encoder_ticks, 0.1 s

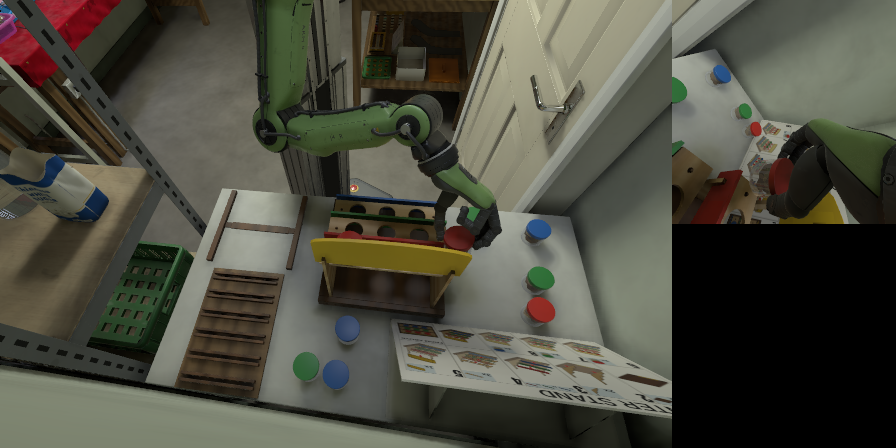R joints -6 21 124 -69 -17, 470 -295 218, 23 -49 -84, 95 31 7, 45, tips 15 16 124, 24 76 125, 7 76 125, -10 42 57. Torso joints 861. Base. Camera 473 -637 741, -33 40 -85, 82 57 -6
1979,2286,3454,1263,1858,45,15,16,124,24,76,125,7,76,125,-10,42,57,861,0,0,2048

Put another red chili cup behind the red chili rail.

1926,2375,3516,1195,1975,30,16,27,123,24,70,125,7,69,123,-10,43,56,861,0,0,2048
